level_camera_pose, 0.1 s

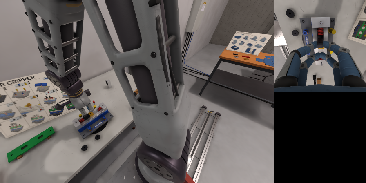R -279 425 320, -9 99 12, -72 -15 67, 8, tips 18 -12 146, 18 12 146, -18 4 146, -18 -6 146. Base. Camera 564, 0 66 75, 100 0 0
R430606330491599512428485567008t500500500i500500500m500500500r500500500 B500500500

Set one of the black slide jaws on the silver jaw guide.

R429607331499600504427497568000t500521490i500469483m500471481r500529482
